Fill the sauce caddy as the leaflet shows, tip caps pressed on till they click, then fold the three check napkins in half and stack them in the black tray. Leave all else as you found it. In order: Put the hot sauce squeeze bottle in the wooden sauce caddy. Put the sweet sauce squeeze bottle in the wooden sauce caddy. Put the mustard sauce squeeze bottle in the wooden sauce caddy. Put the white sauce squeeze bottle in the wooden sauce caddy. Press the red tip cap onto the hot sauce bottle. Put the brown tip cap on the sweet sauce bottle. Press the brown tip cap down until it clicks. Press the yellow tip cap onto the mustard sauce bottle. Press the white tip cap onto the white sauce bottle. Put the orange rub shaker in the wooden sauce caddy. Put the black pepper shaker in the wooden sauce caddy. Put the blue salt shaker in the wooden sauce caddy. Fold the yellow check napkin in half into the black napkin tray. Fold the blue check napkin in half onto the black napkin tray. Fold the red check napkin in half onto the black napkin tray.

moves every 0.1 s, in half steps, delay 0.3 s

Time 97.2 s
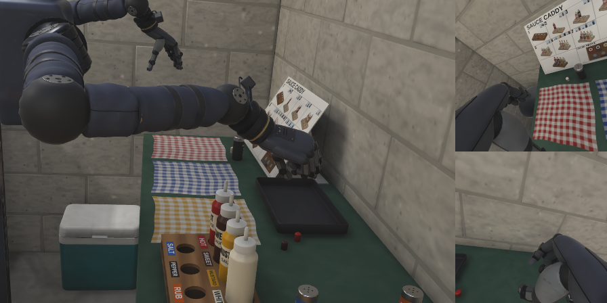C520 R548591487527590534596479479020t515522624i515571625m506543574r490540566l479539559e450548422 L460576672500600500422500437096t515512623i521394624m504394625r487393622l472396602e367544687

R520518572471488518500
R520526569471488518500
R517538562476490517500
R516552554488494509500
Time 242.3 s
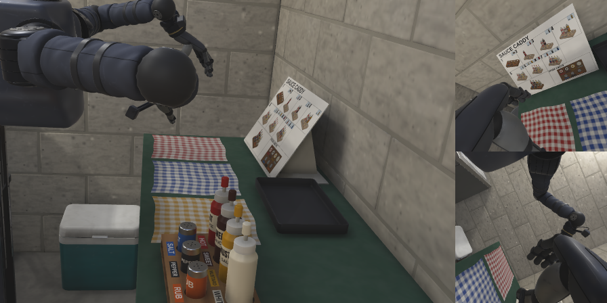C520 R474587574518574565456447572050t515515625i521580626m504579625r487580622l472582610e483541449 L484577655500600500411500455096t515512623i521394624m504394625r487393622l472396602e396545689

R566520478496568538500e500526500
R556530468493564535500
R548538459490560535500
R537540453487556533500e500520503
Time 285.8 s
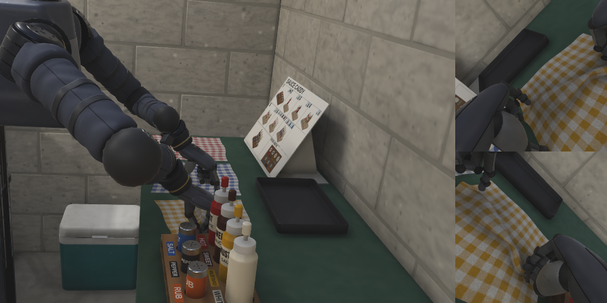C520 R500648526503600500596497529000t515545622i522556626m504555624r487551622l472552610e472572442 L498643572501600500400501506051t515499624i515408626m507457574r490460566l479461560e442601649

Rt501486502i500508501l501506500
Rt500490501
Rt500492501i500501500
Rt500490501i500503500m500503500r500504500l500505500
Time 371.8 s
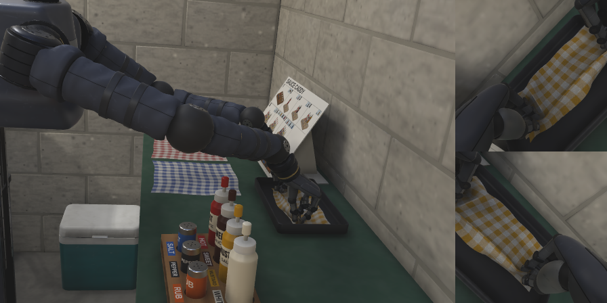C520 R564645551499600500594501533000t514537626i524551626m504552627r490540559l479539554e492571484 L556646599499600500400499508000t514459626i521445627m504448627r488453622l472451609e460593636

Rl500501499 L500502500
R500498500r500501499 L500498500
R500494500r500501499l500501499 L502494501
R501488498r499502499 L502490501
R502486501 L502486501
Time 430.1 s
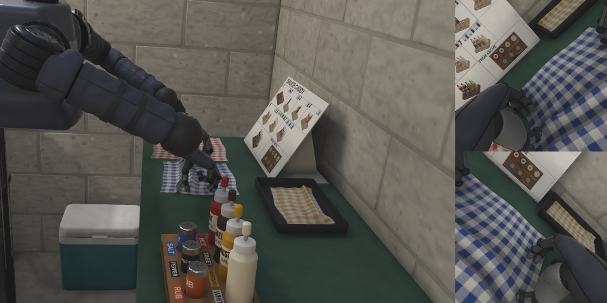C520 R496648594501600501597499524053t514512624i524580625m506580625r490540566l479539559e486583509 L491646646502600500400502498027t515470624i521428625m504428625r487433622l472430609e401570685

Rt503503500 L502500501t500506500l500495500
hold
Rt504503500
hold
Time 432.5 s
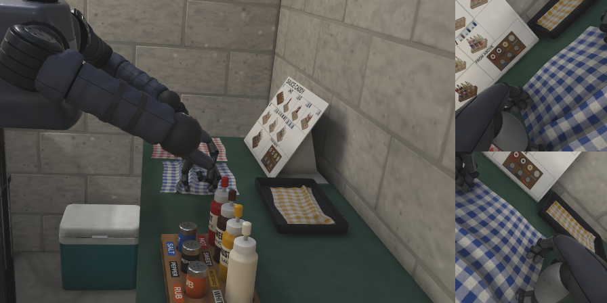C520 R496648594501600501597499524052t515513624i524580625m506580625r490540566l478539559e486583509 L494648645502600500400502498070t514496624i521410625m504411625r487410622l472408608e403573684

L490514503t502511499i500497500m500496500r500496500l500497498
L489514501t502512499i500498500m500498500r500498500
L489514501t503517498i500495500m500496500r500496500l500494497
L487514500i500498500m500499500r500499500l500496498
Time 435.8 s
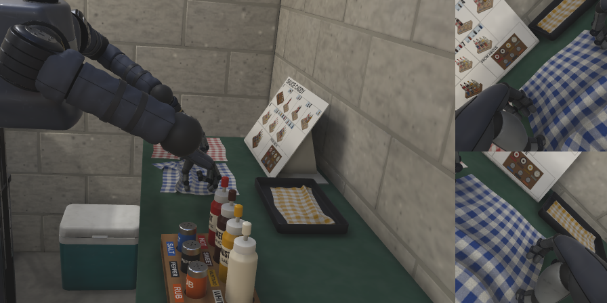C520 R496648594501600501597499524052t515513625i524580625m506581625r490540566l479539559e486583509 L488644645502600500400502498035t515481624i521431625m504430625r487431622l473428609e399567686

Lt500497500i500501500m500501500
Lt501487497i500506498m500504499
Rt504506500m500501500 L502502501t499501501i500496501m500499500
L502506501500500503500
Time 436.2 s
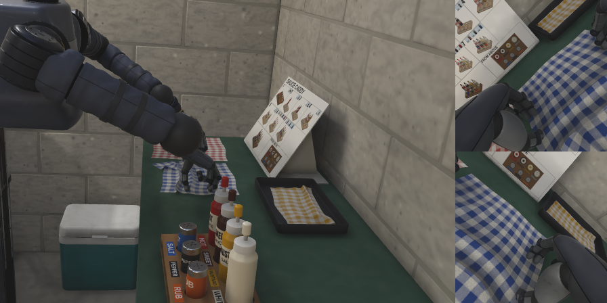C520 R496648594501600501597499524052t515513624i524580625m506580625r490540566l479539559e486583509 L488644645502600500400502498020t516473624i521438625m504436625r487436622l472434609e399567686

L502512501t499507502i500494501m500497501r500498500l500498500
L502514501500500503500i500497500
Rt504506501 L499514502500500503500t500504500i500497500m500497500r500497500l500497500
L499512502t500502500
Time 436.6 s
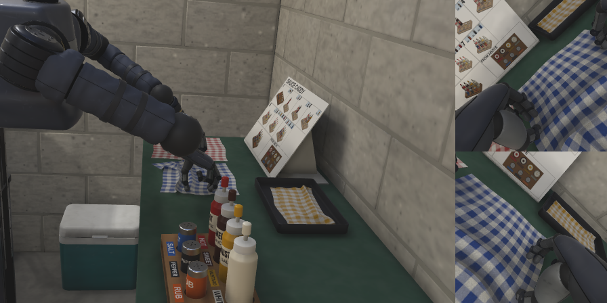C520 R496648594501600501597499524052t515513624i524580625m506580625r490540566l479539559e486583509 L487644645501600500400501498015t515467624i521438625m504438625r487436622l472434609e399567686

L499510502t500503500i500497500m500497500r500497500l500497500
L500510500t500502500i500498500
L498510499t500503500i500497500m500497500r500497500l500497500
Rt505506500 L497508500
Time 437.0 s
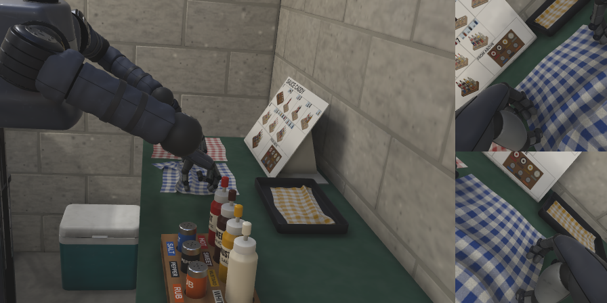C520 R496648594501600501597499524052t515513625i524580625m506581625r490540566l479539559e486583509 L487647645500600500400500498023t515472624i521434625m504434625r487433622l472431609e400568686

L497506500t500503500i500497500m500497500r500498500l500497500
L497508500500500497500m500497500l500498500
L497510500
Rt504505499 L497510500498500499500i500498500m499498500
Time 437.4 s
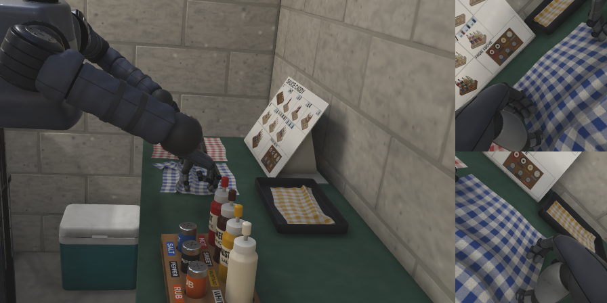C520 R496648594501600501597499524052t515513625i524580625m506581625r490540566l479539559e486583509 L486648645500600500400500498029t515475624i521431625m504431625r487430622l472428609e400569685

Rt504505499 Lt501503501
L502510501500500500500t501504501
hold
Rt502503500 Lt501502501i500502500m501502500r500501500l500502500
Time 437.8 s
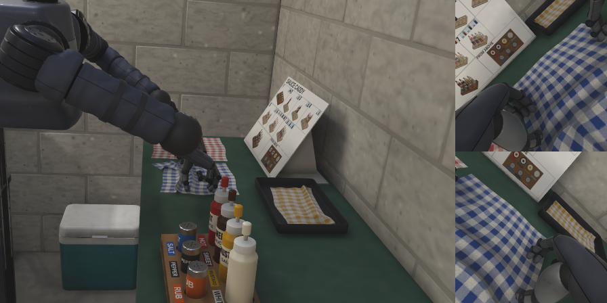C520 R496648594501600501597499524052t515514625i524580625m506581625r490540566l479539559e486583509 L486648645502600500400502498030t514475624i521429625m504429625r487429622l472427609e399569685

R506510502t501507500i500497500m500497500 Lt502494499i500504499r500504500l500505500
Rt501514499i499493500m500494499r500500498l500501498 L503510502t502484496i500509498m500504499
R509510502t502525496i499488499m500489498r500500497l501500497 Lt504472491i500514497m500507498r500504500
Rt503536491i499484497m499485496l501501497 L508510503t504468487i500514496m500508497l500502500
R513510500t503532492i499488497r500500497l501501498 L506508502t503479491i499511497m500509498r500503500l500503500
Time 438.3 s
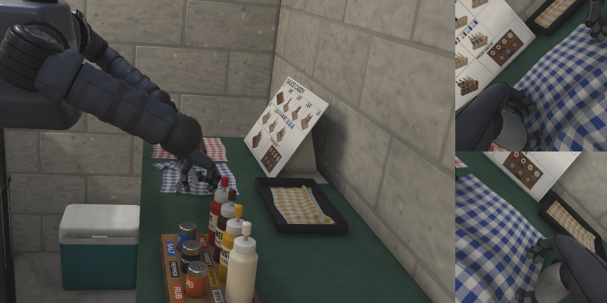C520 R496648594501600501597499524052t515513624i524579625m506580625r490540566l479539559e486583509 L486648645502600500400502498030t514475624i521430625m504430625r487430622l472429609e399569685

R508506499t500487503i501507501m500505502r500500502l500500502 L504506501t501493498r500504500l500504500
R504504498t498475507i501513503r500500502l500500502 L502504501t501498500i500505499m500504500r500504500l500504500
R504504498t499480505m501507503 Lt499520508i501494503m500497503r501500500l501500500
Rt499486502i500508501r500500502l500500502 L505506504i501493503m500496503r500499500
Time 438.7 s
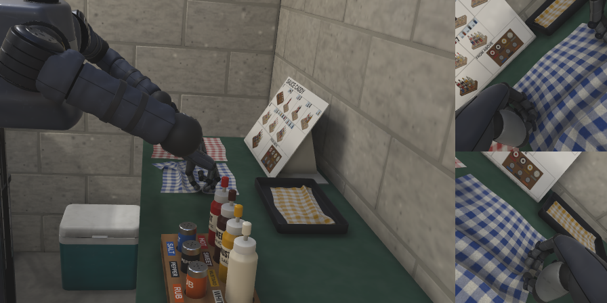C520 R498649594502600501597498524005t517544618i523564623m506565622r490540562l479540556e486583510 L487649645502600500400502498000t517449616i521442622m504437622r487435622l472433609e399569685

R503508500t498488502i500503501m500498500 L506506502i500491504
R504508498t498487502l500499501 Lt499510502i500491503m500496502
R503508500t498487502i501500500 Lt499510502i500491503m500497502
Rt498487502 Lt499511503m500497502
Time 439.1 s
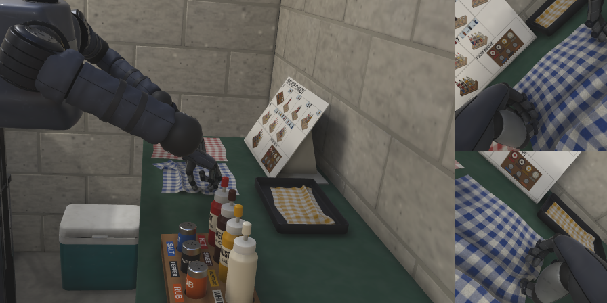C520 R498648594502600501597497523029t516529623i524574626m506573625r490540565l479540558e486583509 L487649645502600500400502498005t516461622i521442624m504439624r488437622l473435609e399570685

Rt498487502i500499500 Lt499511503i501490503m500497502
R500510497t498487502i500497500 Lt499510502i501490502
Rt498487502 Li501490501m500497501
Rt497487501i500498499 Lt499510502
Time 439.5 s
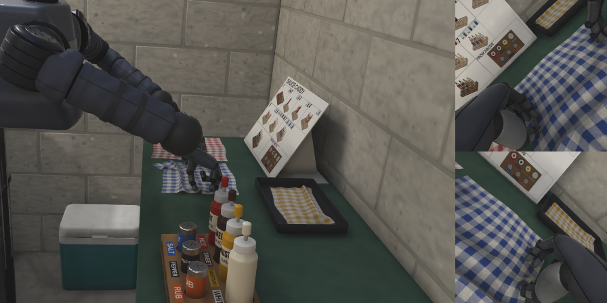C520 R499648594502600501597497523032t516526624i524575626m506571625r490540566l479539559e486583509 L488648645502600499400502498012t515466623i521440625m504438625r487437622l473434609e399570685

Rt497487501 L498506503
Rt497486501 L498500503t500512502i500493501m500495501r500498500l500498500
L500494503t500512501i499496500
Rt496486501 L502488501t500511500i499501499m500496499r500496500l500496500
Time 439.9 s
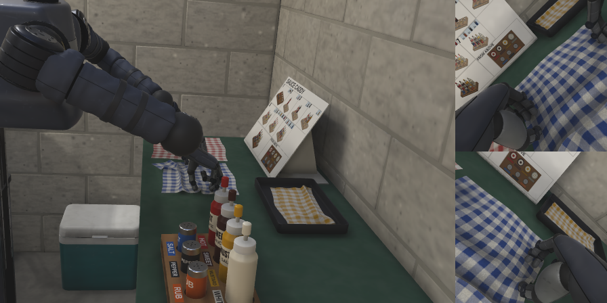C520 R499648594502600501597497523032t516524624i524572626m506571625r490540566l479539559e486582509 L488648645503600500400503498018t515468624i521434626m504437626r487437622l473434609e400570685

L507484501t500507499i500500499m500495499r500493500l500493500
L510486500t500498499i500502499m500498499r500495500l500496500
L513492500500500503500t500502499i500494499m500493499r500491500l500491500
Rt496486500 L513498500t500501500m500494500
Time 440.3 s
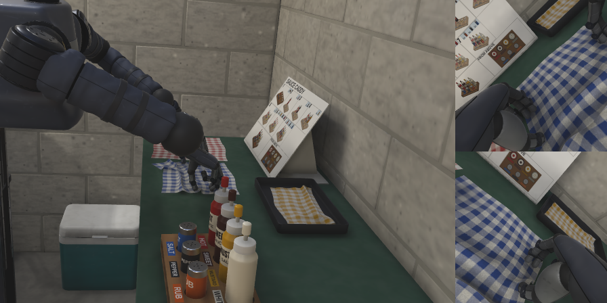C520 R500648595502600501597498523033t516523624i524572625m506571625r490540566l479539559e486582509 L488647646502600500400502498035t515480626i521428626m504432626r487434622l473432609e400569685

Lt500502500i500495500
L503504500t500502500i500498500m500497500r500497500l500498500
Rt497487501 L500508500500500503500
L497510500t500503500i500498500m500498500r500497500l500498500
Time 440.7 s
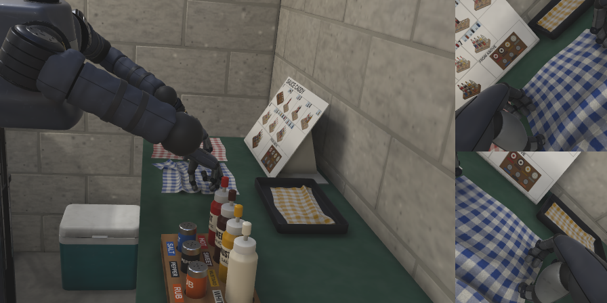C520 R500648595502600501597498523034t515523624i524572625m506571625r490540566l479539559e486582509 L491645646500600500400500498043t515483624i521425625m504425625r487424622l473422610e401569685

L498510499t500502500
L497510498t500503500i500497500m500497500r500497500l500497500
L496510499
L497508500500500497500t500502500i500497500m500497500r500498500l500497500
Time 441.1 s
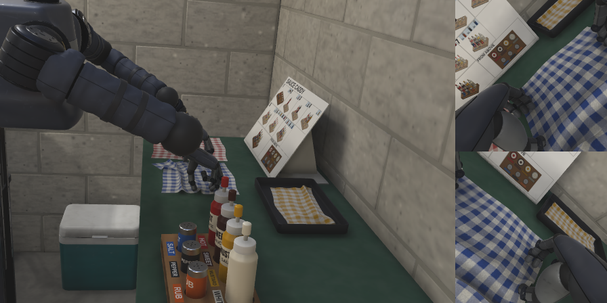C520 R500648595502600501597498523035t515521624i524572625m506571625r490540566l479539559e486582509 L491646646499600500400499498047t515485625i521422625m504422625r487421622l473420610e402570685

Rt497489501 L498508499
L496510499500500497500
L497512500500500497500t501501500
L497514500500500497500t501499500i500501500r500503500l500503500
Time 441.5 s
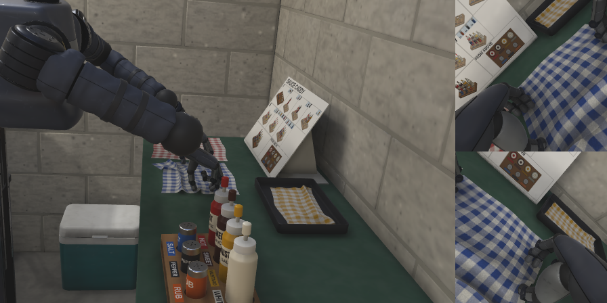C520 R500648595502600501597498523035t515521624i524572625m506571625r490540566l479539559e486582509 L490648646500600500400500498053t515487625i521420625m504420625r487418622l472416610e401571685

Rt497489501 L499514502t501500500m500501500r500501500l500502500
L500514503t501498500i500503500m500503500r500502500l500502500
Rt497489501 L503514502t502490500i500505500r500504500l500504500
Lt502478497i500511499m500505499
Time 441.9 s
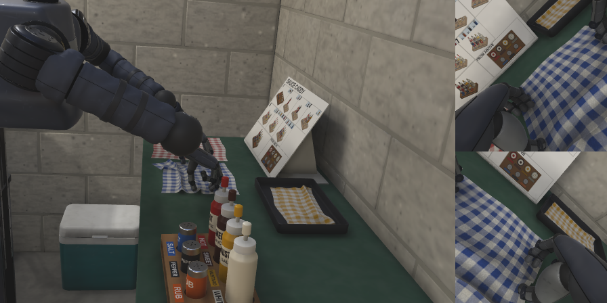C520 R499648594502600501597498523035t515521624i524572625m506571625r490540566l479539559e486582509 L490648645502600500400502498054t514487624i521418625m504418625r487418622l473416610e401571685

L503514502t504464492i500516497m500509498r500504500l500504500
L506514502t504460489i499516497m500510498r500503500l500503500
L510512503t504468491m500508499r500506500l500505500
Rt498490500 L506508502t501491497i500505499m500506500r500507500l500507500
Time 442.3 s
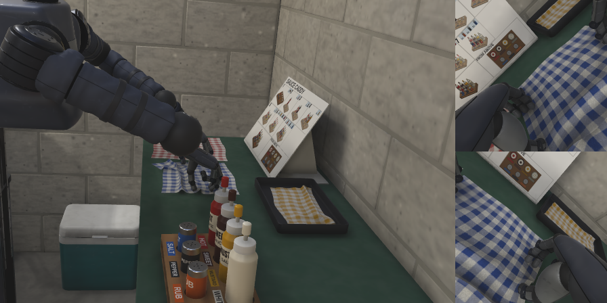C520 R499648594502600501597497523034t515522625i524572625m506571625r490540566l479539559e486582509 L490648645501600500400501498049t514487624i521425625m504421625r487422622l472421610e401571685

Lt499505503i500499501m500501501r500504500l500504500
Rt499492500 L503508502t498517506i500493502m500498502r500499500l500500499
Lt498525508i500489503m500495503r500497500l500496500
L503508502t499524506i501487503r500497500
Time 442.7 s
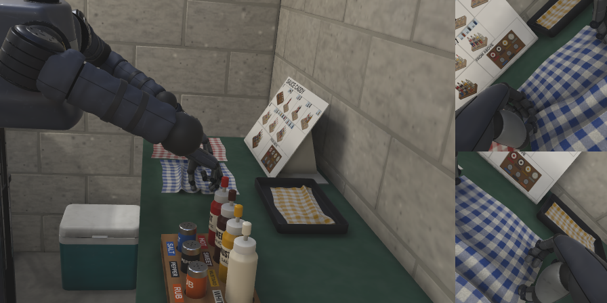C520 R499648594502600501597498523036t514520625i524572625m506571625r490540566l479539559e486582509 L491649645503600499400503498002t517452616i520439622m504432623r487429622l472427610e401572684

Lt499519504i501487503m500493503l500498500
Rt498492501 Lt499519502i501491501m500494501
Lt499519502i500494501m500494501
Rt498493501 Lt499519502i500496500
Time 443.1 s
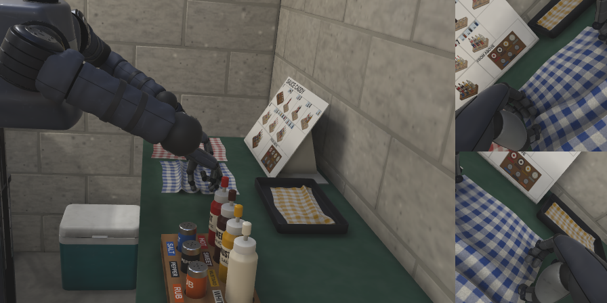C520 R499648594502600501597498523035t515521624i524572625m506571625r490540566l479539559e486582509 L492649646503600499400503498021t516467622i521432625m504431625r487427622l472425610e401572684

Lt499519502i500498500
Rt499494501 Lt498519502i500501500
Lt498519501i500504499
Lt498519501
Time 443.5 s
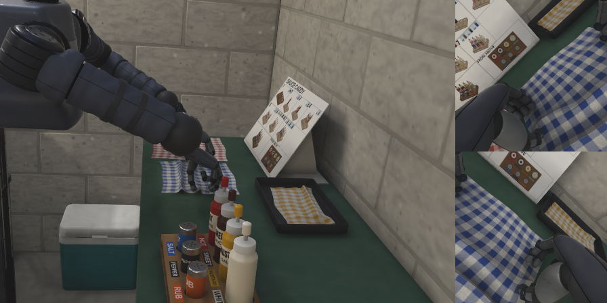C520 R499648594502600501597498523035t515521624i524572625m506571625r490540566l479539559e486582509 L493648646503600499400503498034t516474623i521423626m504426625r487427622l472425609e402573684

Lt499519501i500503500m500502500
Rt498494501 Lt499507501i500501500r500504500l500504500
Rt498495501 Lt500495500i500503500m500503499
Lt501487498i500506499m500504499
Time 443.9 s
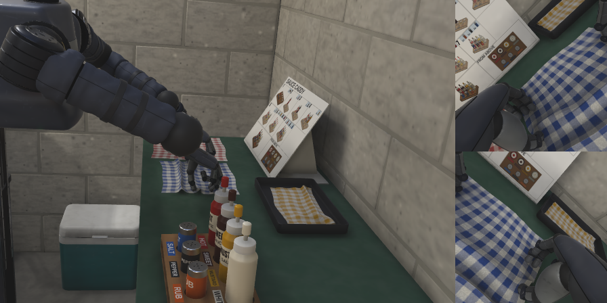C520 R499648594502600501597498523035t515521625i524572625m506571625r490540566l479539559e486582509 L493648646503600499400503498037t515478624i521426625m504424626r487427622l472425609e402573684

Rt499498500i500501500 Lt501484496i499508498m500505498r500502500l500502500
R501512498t500505499i499498500m500498500r500500499 L500514503t501485496i499507498m500505498r500502500l500503500
R506512499t500502500i500497501m500497501r499500500 L508512503t501486496i500505499m500505499r500503500
Rt501507499i499498500m500498500 L510510503i500503500l500502500
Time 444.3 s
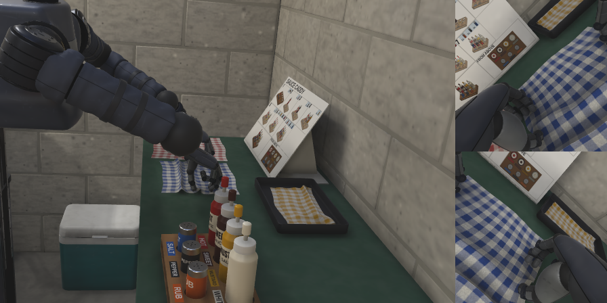C520 R499648594502600501597498523034t515522625i524572625m506571625r490540566l479539559e486582509 L492648646502600499400502498031t515474624i521430625m504427625r487430622l472428609e402572684

R508510499t502517496i499493499m500493498r500501498l500500498 L508508503t501492498i500504500m500503501r500503500l500502500
R508510499t503529491i499488496m500488495r500500497l501500497 L506508502t501493499i500503500m500503501r500503500l501503500
R511510499t504534488i499486496m499487495r500500497 L506508502t501492498i500504500m500503501r500503500l501504500
R509506502t503523490i499488496m499489496r500500497l501501497 L506508502m500503500r500504500l500504500
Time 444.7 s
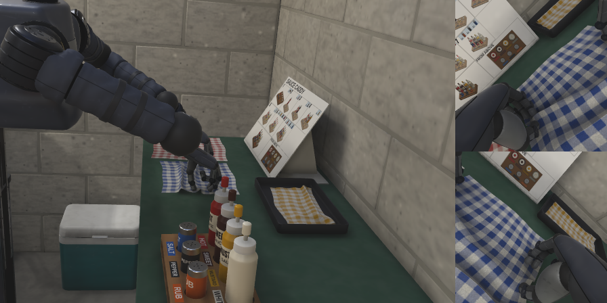C520 R499648594501600501597498524031t514523624i524570626m506569625r490540566l479539559e486582509 L492649646503600499400503498008t516460620i521439623m504434623r487433622l472431609e402573684

R504504501t499486505i501506502m500505503r500500503l500500503 L506508502t500495499l500504500
R504504501t500497502i500500501m500499501r500501502l500500502 Lt500496499i500501500r500503500
R507506501t501507498i499494499m500493498r500501499l500500499 L506508502t500495499i500502500m500501501r500502500l500502500
R509506502t501514495r500500497 L508510503r500502500
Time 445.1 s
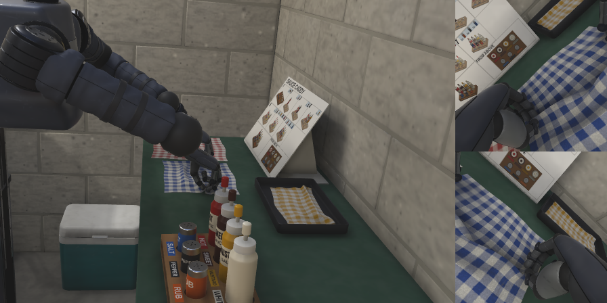C520 R500649594502600501597498523000t516546619i523560623m506560622r490540562l479539556e486583509 L493649646503600499400503498002t517457620i521442623m504439623r487437622l473435609e402573684

R507506501t501510497m500495499r500500497 L508510503t500496500l500501500
Rt500505499i500498500m500497500r500500497l501501498 Lt500497500i500501500r500502500l500502500
Rt500501500i500500501m500498500l501501498 Lt499499500i500500501
Rt500499501m500499501r500501497l500501498 Lt499501501i500500501l500502500
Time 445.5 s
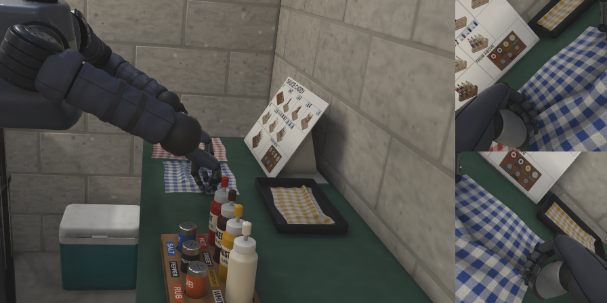C520 R500649594502600501597497524000t516543621i523558623m506557623r490540562l479539556e486583510 L494649646503600499400503498001t517458621i521443623m504440623r487440622l472439609e403574684

Rt500498502i500501501m500500501l500500498 Lt499503501i500498501m500499501r500501500
Rt499496502i501502501m500501501l500501499 Lt499504502
Rr500501501l500500501 Lt499504502i500497501r500501500
Rr500500502l500500502 Lt499504502i500496501
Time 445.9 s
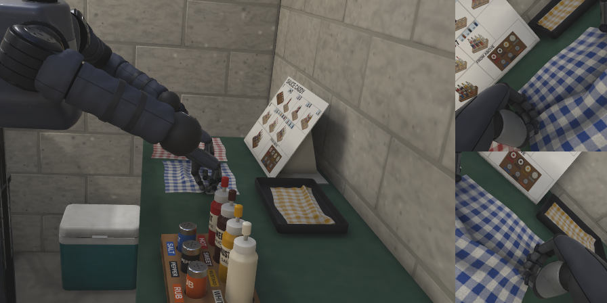C520 R501649594502600501597497524000t516542622i523558624m506557624r490541559l479541553e486583510 L494649646503600499400503498002t517459622i521443624m504440624r487442622l472441609e403574684

Rt499496501r500500503l500499503 Ll500501500
Rr500499503 Lr500501500
Rl501499502 Lt499504501
Rt499495502r500500502l501499502 Lm500499501
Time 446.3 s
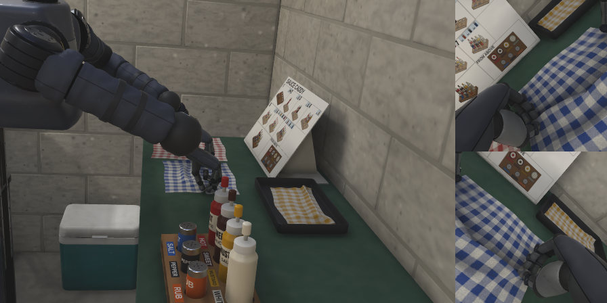C520 R501649594502600501597497523001t516541623i523558625m506557624r490541560l478541554e486582509 L494649646503600499400503498005t516461623i521442624m504440624r487443622l472441609e403574684

L500512503
R500506500m500502501r500500502l500500502 L500510503t499504501r500498500l500498500
R498504499i500500501r500499503l500500503 L500508503t499503502i500501501m500502501
R498502499t500503499i500498499m500498499r500500501l500500501 L500506503t499499500i501500500m500500501r501500500l501500500
R500502500t501510496i499494498m500494498r499500498l500500498 L498504503t500490497i500504499m500502499r500502500l500502500
R500502500t501513495i499493497m500493497l501500497 L498506503t501484494i500508497m500504498r500503500l500503500
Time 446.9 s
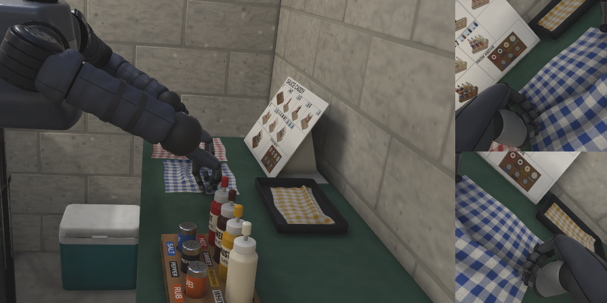C520 R501648594502600501597497523003t516541623i524559625m506558624r490541563l479539558e486582509 L495649646503600499400503498005t516461623i521441624m504441624r487444622l472442609e403574684

Rt501510496m500495498r500500497 Lt501485494
Rt501509497i499496499r500500497l501501498
R502500501t501512495i499494498m500494497l500500498
Rt501514494r500500497l500500498 L499504502t501490496i499509497
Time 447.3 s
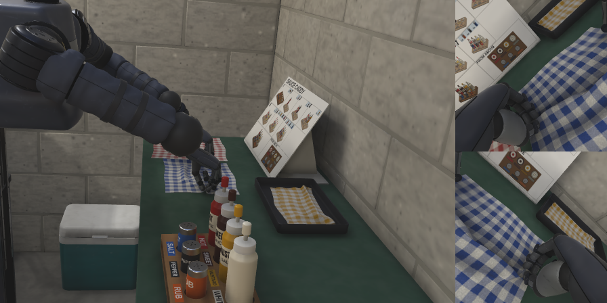C520 R501648594502600501597498523000t516542623i523557624m506556624r490540563l479539557e486583509 L495648646503600499400503498000t516457622i521442625m504443624r487445622l472443609e403574684

Ri499493498m499493497l500500498 Lm500503499
Rm499493497r500501497l500501498 Lt501490496r500501500l500501500
R500500500l500501498
Rl500501498 Lt501489496i499510497
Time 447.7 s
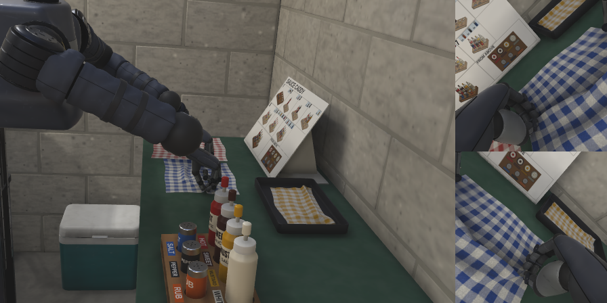C520 R501648594502600501597498523000t516543622i523557624m506556624r490540560l479540555e486582509 L494648646503600499400503498000t516455621i521442625m504444624r487446622l472444609e403574684

Rr500501499
Rt501514494l500501499 L500504503m500503499
Rr500501499 L500504503r500501500l500501500
Rr499501499 Lt501488495i500511496m500503499
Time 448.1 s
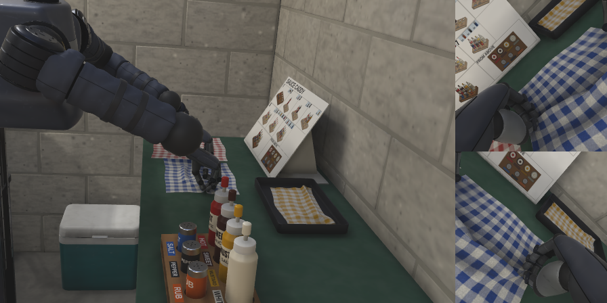C520 R501648594502600501597498523000t516543622i523556624m506554623r490541557l478541551e486582509 L494648646503600499400503498000t516454622i521442625m504444624r487447622l472445609e403574684

Lm500503499
R502502501
Lt501488495r500501500
Ll500501500
hold
Lm500503499
hold
R502500501 L499502502
R502498501 L499500502
R502494501 L502496501
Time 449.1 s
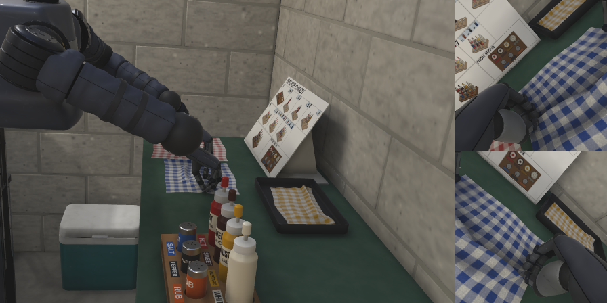C520 R501648594502600501597498523000t516543622i523556624m506554623r489542556l478542551e486582509 L494648646503600499400503498000t516454622i522442625m504446624r487448622l472446609e403574684

R500490500 L502492501t501488495
R500488500 L500488500i498511496
R500486500 L500486500
R500484500m500497499e506486502 L500484500r500501500
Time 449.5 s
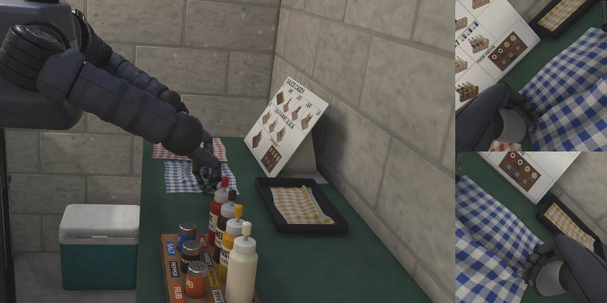C520 R501648594502600501597498523000t516543622i523556624m506555623r489542556l478542551e486582509 L494648646502600499400502498000t516453622i522442625m504447624r487448622l472447609e403573684

R500484500 L500484500
R500486500i498493497 L500486500
R498488499 L500486500
R500490500
